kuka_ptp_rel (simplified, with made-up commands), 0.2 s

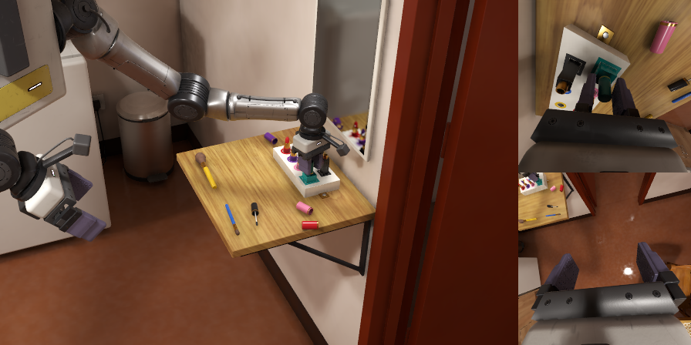R joints 58 55 -36 118 -93 79 2, 505 -226 1319, 38 56 -74, 80 -59 -4, 94. L joints 26 33 8 58 25 -92 139, 500 581 918, 0 0 -100, -31 -95 0, 29. Torso joints 517. Base. Camera 1188 -824 2016, -42 69 -58, 85 52 1

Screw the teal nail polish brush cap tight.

L: PTP_REL {A1 0.04, A2 0.01, A3 0.07, A4 0.08, A5 -0.02, A6 -0.18, A7 0.23}
L: GRIP(12.8)
